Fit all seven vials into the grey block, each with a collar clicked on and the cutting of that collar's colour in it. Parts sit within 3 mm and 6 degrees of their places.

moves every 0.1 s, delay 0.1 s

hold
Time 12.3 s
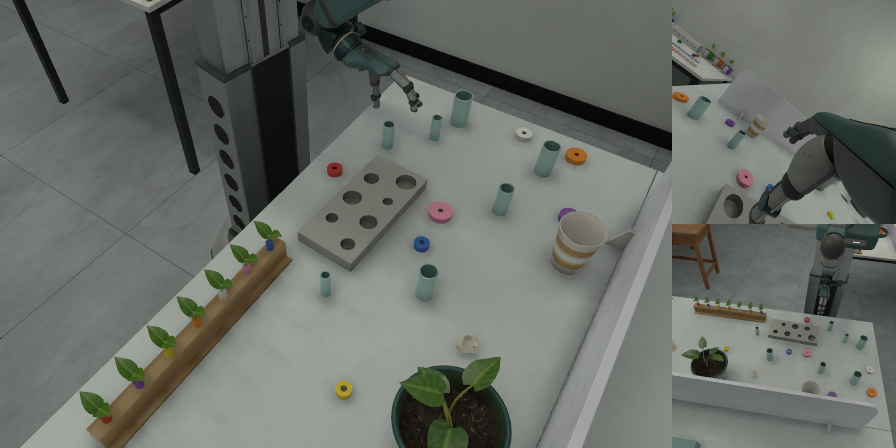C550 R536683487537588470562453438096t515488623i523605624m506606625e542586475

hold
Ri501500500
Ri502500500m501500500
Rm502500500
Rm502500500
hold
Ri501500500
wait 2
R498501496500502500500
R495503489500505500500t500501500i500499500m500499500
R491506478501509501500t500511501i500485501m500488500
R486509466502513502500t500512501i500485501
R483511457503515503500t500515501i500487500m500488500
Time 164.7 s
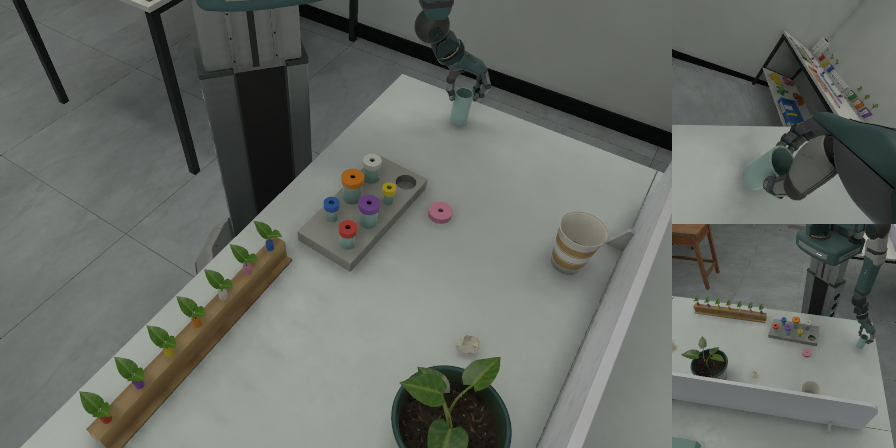C550 R585712534500600500599500513040t515519624i524574625m506574625e546572525

R477488468500507499500
R472489460500509499500
R470490457500511498500
R470491456500512498500
R469492455499512498500
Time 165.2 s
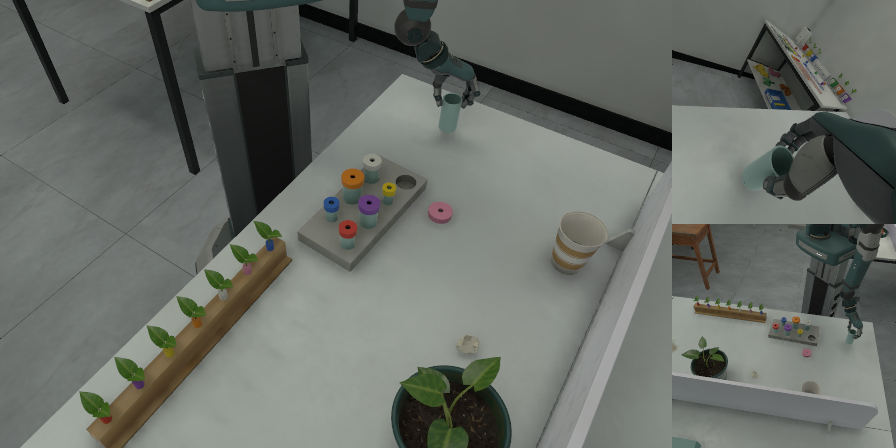C550 R573705517502600500600498499040t515519624i524574625m506574625e545565513

R469493455499512497500
R469493455499513497500
R470493456499514498500
R470494455499515498500
R469496455499516498500
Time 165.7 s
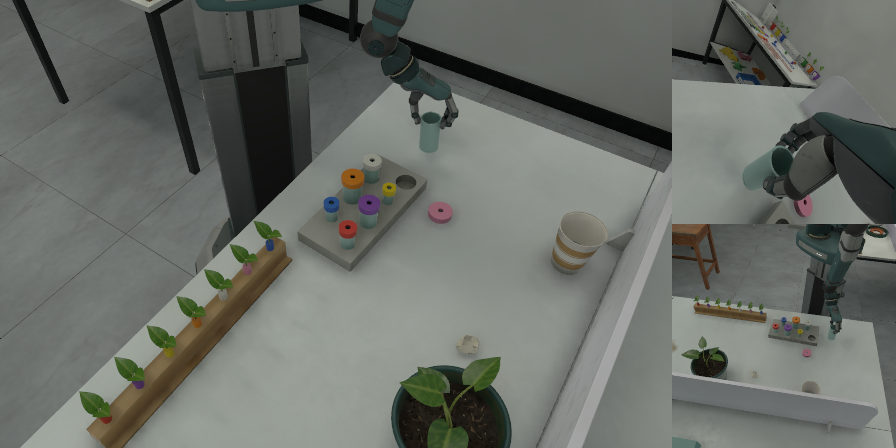C550 R557701494507600499597493476040t515519624i524574625m506574625e543564494

R471500459499515499500
R475505465499513500500t500511498i499494499m501495498
R483509475499509500500
R491510486499505500500
R496507494
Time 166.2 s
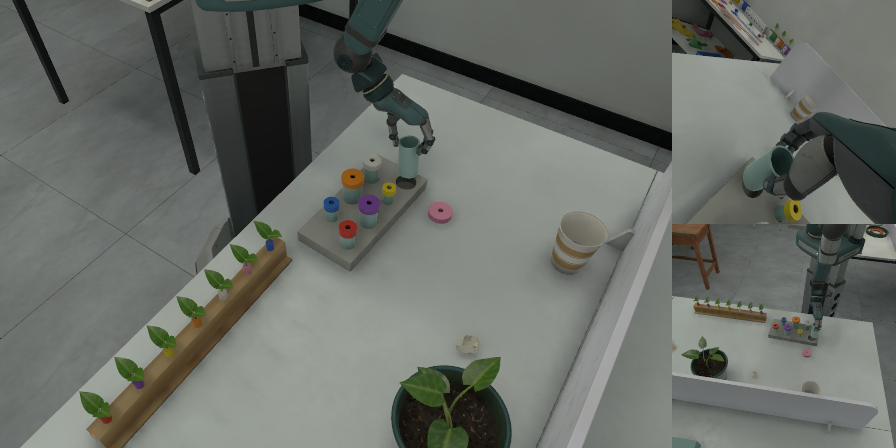C550 R544702475508600496588491454040t515519624i524574625m507574625e537568475

hold
R499500499
hold
R500500500
R501503500
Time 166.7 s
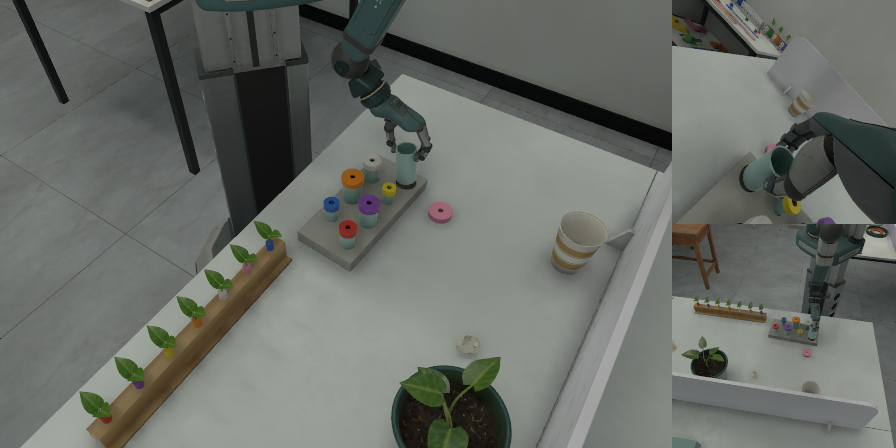C550 R543704474508600495587490452040t515519624i524574625m507574625e536571473

R502506499
R501507499
R500506500
R499504501
R499502501501500501500
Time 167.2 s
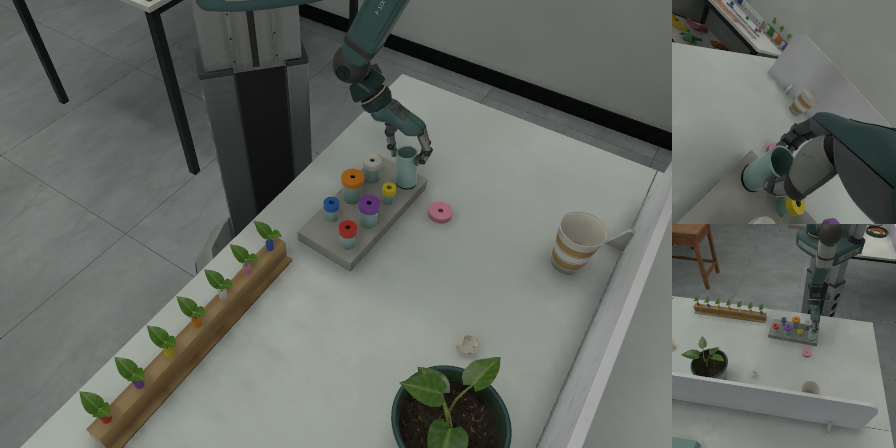C550 R543707473508600495587490452040t515519624i524574625m507574625e536573473

R501502500502500503500
R503503498503500505500
R504506497503500505500
R504508497502500504500
R503510498501500503500
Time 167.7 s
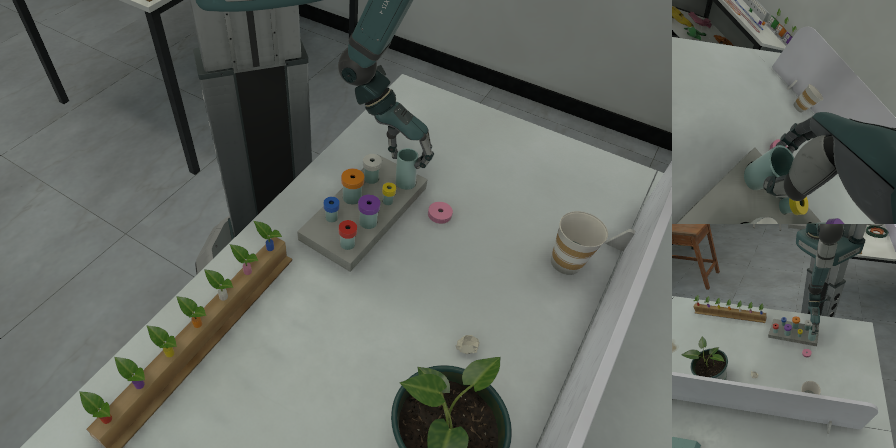C550 R544709473503600499588497452040t515519624i524574625m507574625e536572473

R502510499
R500506500
R500502500500500500500
hold
hold
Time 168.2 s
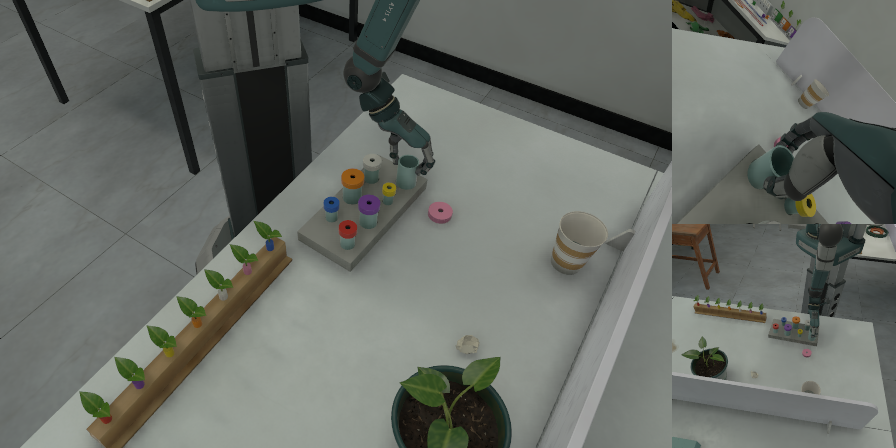C550 R545713473500600500588500452040t515519624i524574625m507574625e537574473

Rt501508499i499495499m500496499
Rt500503500i500498500m500499500
Rt500499500i500501500m500501500
Rt500497500i500504500m500503500
Rt500496500i500505500m500505500
hold
Ri500503500m500502500
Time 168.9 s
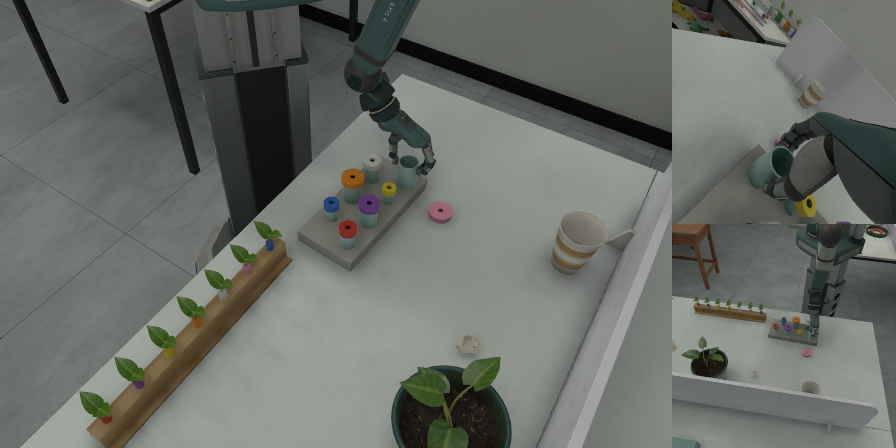C550 R545713473500600500588500452046t514516624i524577625m507577625e537574473

Rt501499500
R500498500
R500492500m499500500
R500486500
R502483497
